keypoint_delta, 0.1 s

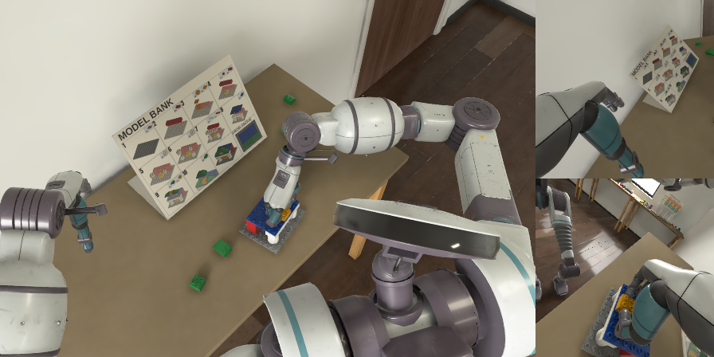R 33 1158 646, 0 100 0, -56 0 -83, 13, tips 24 34 133, 26 81 135, 9 56 79. L -398 907 501, -1 100 0, 27 0 -96, 119, tips 22 14 152, 30 -130 154, 6 -130 154. Base. Camera 1240, 0 84 55, 100 0 0

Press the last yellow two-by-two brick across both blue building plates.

R500503500493501489507501511t501512495i502487494m500500500 L500500500
